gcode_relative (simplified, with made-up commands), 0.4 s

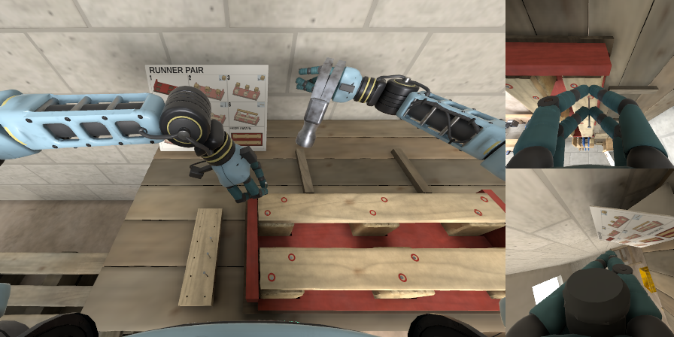R 643 -148 262, 44 90 2, -28 16 -95, 0, tips 19 21 128, 19 30 141, -19 11 140, -19 -11 139. L 361 -8 136, 1 -46 -89, 100 0 1, 0, tips 19 6 131, 19 -8 131, -19 -8 131, -19 7 132. Base. Head 0 50. Camera 131 -1 490, 63 0 -77, 0 -100 0

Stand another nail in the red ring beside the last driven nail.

T1 G91 G1 X0.1 Y-0.8 Z-0.2
T2 G91 G1 X1.6 Y-32.3 Z-16.7 A0.2 B-0.1 C-0.2 S0.0
